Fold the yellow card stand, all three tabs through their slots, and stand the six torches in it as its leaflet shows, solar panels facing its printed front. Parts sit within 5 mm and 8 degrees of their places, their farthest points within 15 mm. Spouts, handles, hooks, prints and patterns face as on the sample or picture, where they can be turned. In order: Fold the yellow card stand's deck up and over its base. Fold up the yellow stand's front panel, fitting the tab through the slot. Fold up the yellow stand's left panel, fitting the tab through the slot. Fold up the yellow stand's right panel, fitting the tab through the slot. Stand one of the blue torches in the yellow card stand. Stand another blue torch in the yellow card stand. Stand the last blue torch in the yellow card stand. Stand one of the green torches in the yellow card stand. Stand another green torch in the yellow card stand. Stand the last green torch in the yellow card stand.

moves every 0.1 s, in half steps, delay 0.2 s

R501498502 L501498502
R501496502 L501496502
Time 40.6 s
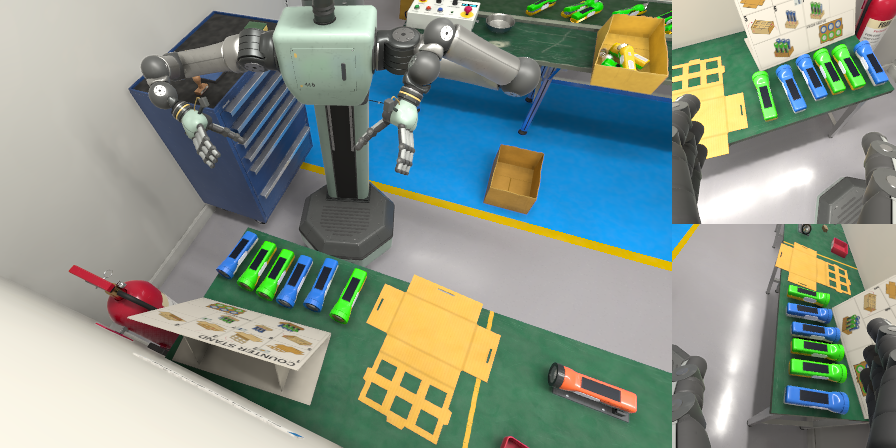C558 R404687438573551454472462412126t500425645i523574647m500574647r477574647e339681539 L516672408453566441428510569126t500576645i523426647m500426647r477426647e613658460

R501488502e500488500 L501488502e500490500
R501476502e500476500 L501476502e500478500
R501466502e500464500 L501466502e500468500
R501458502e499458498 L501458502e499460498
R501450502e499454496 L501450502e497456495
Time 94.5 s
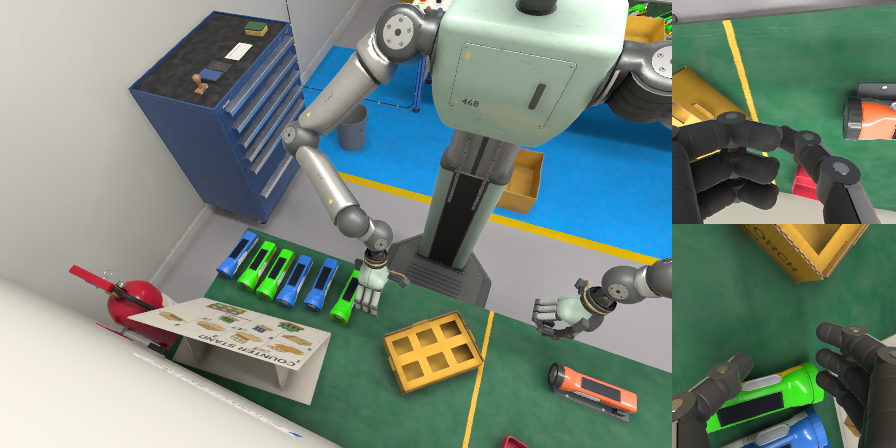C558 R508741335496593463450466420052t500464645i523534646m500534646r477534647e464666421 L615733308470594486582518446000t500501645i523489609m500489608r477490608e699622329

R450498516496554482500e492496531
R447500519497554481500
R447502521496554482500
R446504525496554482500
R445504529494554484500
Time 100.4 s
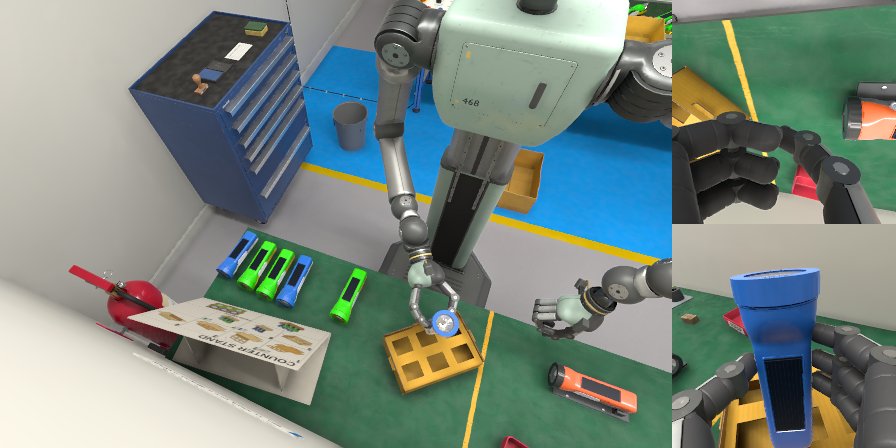C558 R550721313520522405402505481039t500471644i523529646m500528646r477528646e527696458 L615733308470594486582518446000t500501645i523489609m500489608r477490608e699622328

R544500483485492500500
R518500495492496500500
hold
hold
R499498502
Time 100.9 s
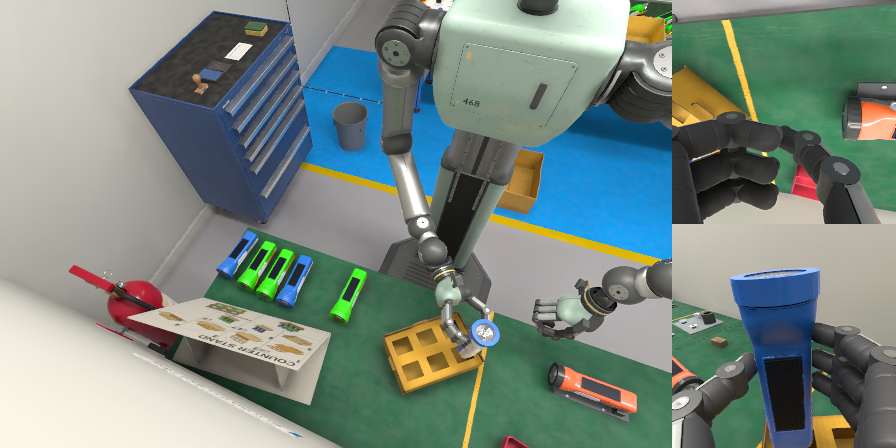C558 R567721305529502404404500471039t500471644i523529646m500528646r477528646e531698446 L615733308470594486582518446000t500501645i523489609m500489608r477490608e699622328

R499498502
R498504501
R495514503501502498500
R491526502501504498500
R491538502501504498500
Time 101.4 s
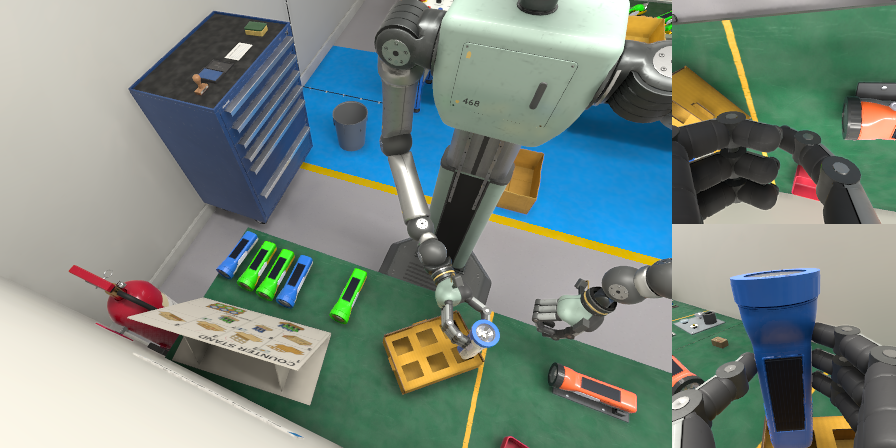C558 R567722305530502404404500470039t500471644i523529646m500528646r477528646e530698446 L615733308470594486582518446000t500501645i523489609m500489608r477490608e699622328

R493548502
R497554503
R499552502
R499548502
R499534504
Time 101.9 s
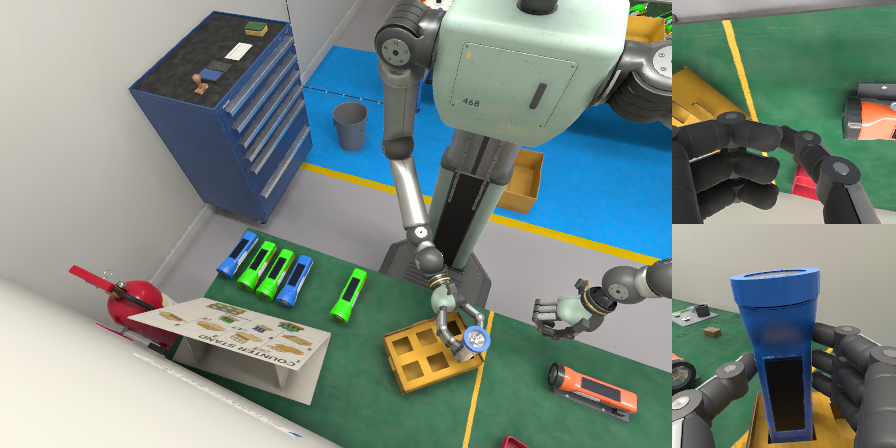C558 R565734305528502404404501472039t500471644i523529646m500528646r477528646e532698443 L615733308470594486582518446000t500501645i523489609m500489608r477490608e699622328

R499518504
R499506502
hold
R499498502
hold
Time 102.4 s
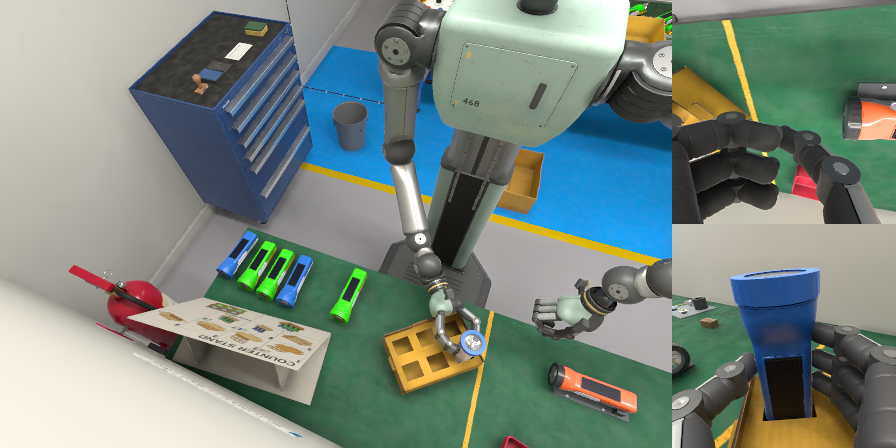C558 R565741304528502404404501472039t500471644i523529646m500528646r477528646e532698439 L615733308470594486582518446000t500501645i523489609m500489608r477490608e699622328

hold
hold
R497498503
hold
hold
R499498504
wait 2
Rt500511497i500493499m500494499r500494499
Rt500499500i500499500m500499500r500499500
R499496502i500501500m500501500r500501500
hold
Rt500501500i500501500m500501500r500501500
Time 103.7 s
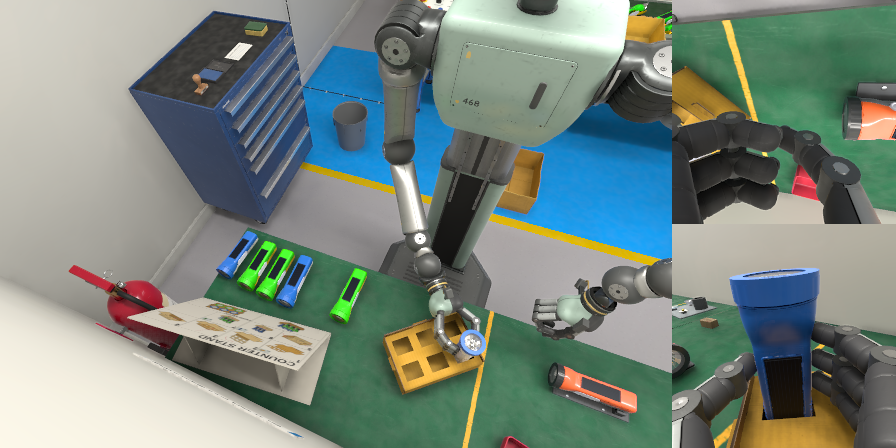C558 R565741305528502404404501472042t500469644i523529646m500528646r477529646e532698439 L615733308470594486582518446000t500501645i523489609m500489608r477490608e699622328

R499498504t500499500i500501500m500501500r500501500
R497498512t500496500i500505500m500504500r500505500
R494500523r500504500
R490498539i500503500
R484492552500502500500t500498500
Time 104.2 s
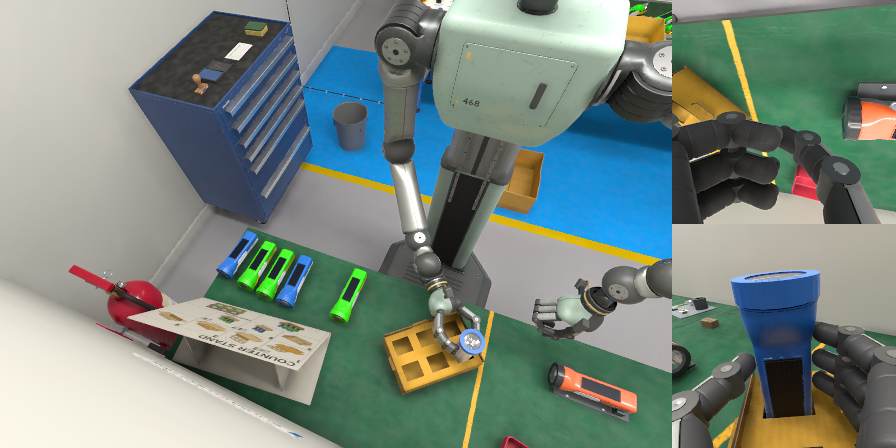C558 R565741306528502404404501472047t500467645i523533647m500532646r477532646e532698440 L615733308470594486582518446000t500501645i523489609m500489608r477490608e699622328

R474488557502504501500m500501500
R464484557506508502500e487490565
R438484552518518503500
R413488545528530505500
R398490541531538506500
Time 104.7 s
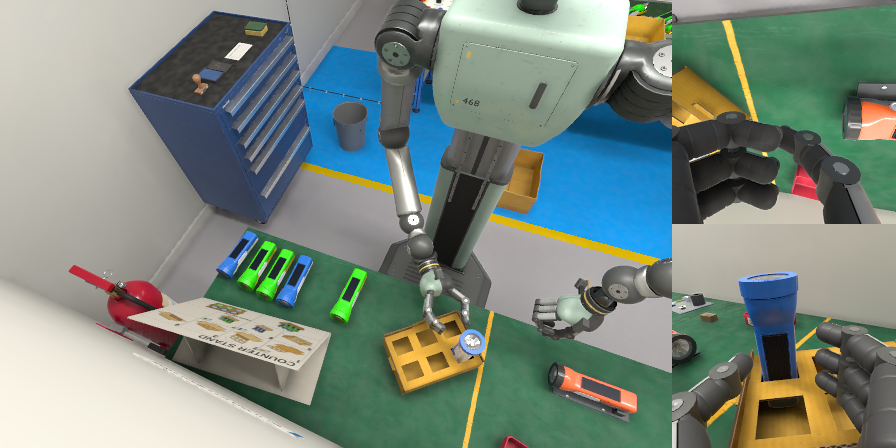C558 R558739319523507403403501477051t500465644i523534646m500534646r477534646e529697454 L615733308470594486582518446000t500501645i523489609m500489608r477490608e699622328

R392492539533540507500
R388492538535540507500
R388492538537540508500
R388492538535540507500e531496502
R388494538536536506500
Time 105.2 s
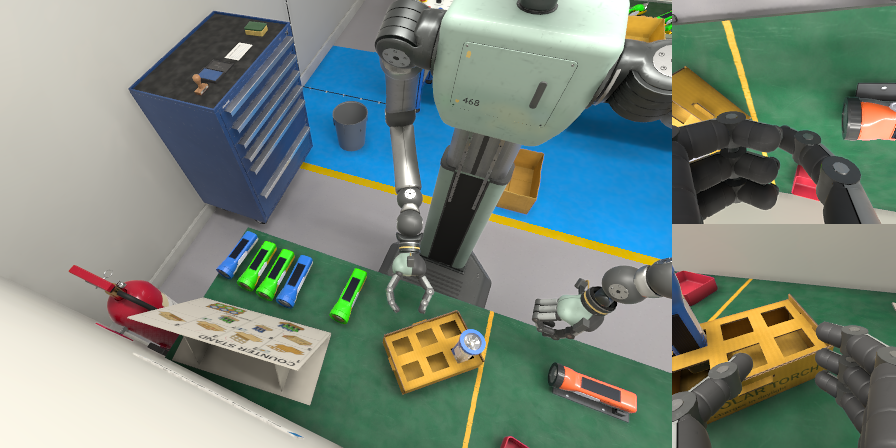C558 R528737330488538408401497512051t500465644i523534646m500534646r477534646e535692470 L615733308470594486582518446000t500501645i523489609m500489608r477490608e699622328

R388498538535530501500
R386502538532524496500
R386506538529514491500
R384508537528508487500
R386510538527504484500
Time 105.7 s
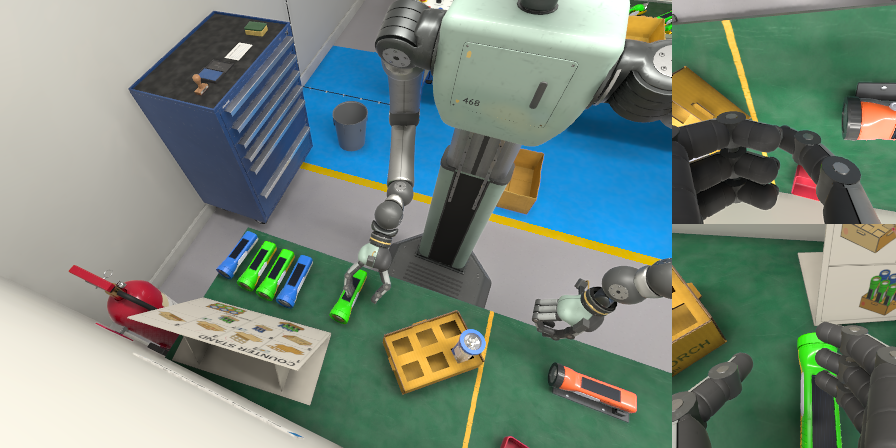C558 R498738340466564431407489536051t500465644i523534646m500534646r477534646e539693468 L615733308470594486582518446000t500501645i523489609m500489608r477490608e699622328

R391512537525502484500
R395512536526502482500
R394512538526502482500
R397512536526500482500
R399512535524500482500
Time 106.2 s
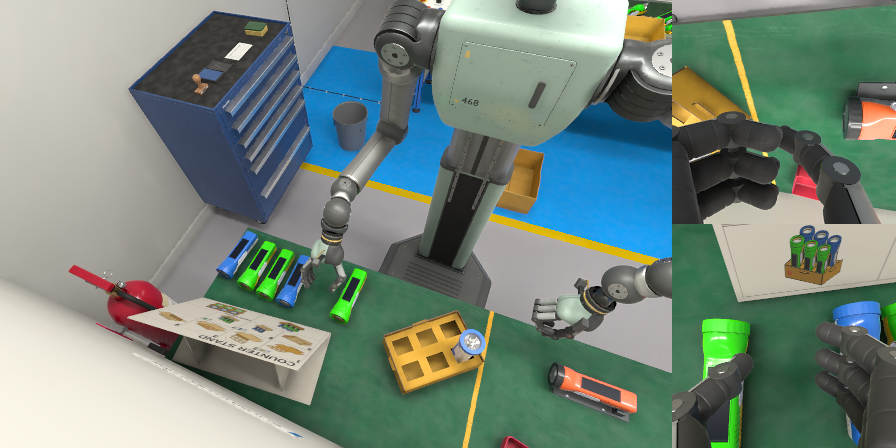C558 R468742350475583450407494537051t500465644i523534646m500534646r477534646e529696458 L615733308470594486582518446000t500501645i523489609m500489608r477490608e699622328

R417510529519500484500
R445506520513500489500
R472502513508500494500
R490498508504500499500
hold
